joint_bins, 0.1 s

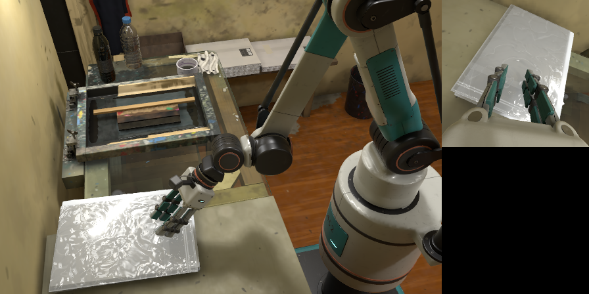R joints 6 28 161 13 50 161, 620 -20 77, 66 10 -75, 15 -99 -1, 41. Torso joints 16. Camera 616 610 960, -15 -69 -71, -98 22 0

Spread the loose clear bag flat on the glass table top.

128 129 129 128 128 128 86 128
